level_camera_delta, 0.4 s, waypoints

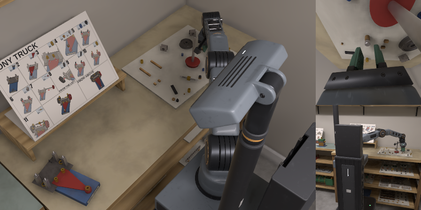R 239 1123 1307, 9 98 18, -89 0 45, 30. Base. Camera 1186, 0 76 65, 100 0 0

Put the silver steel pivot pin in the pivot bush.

R499518499 B500500500
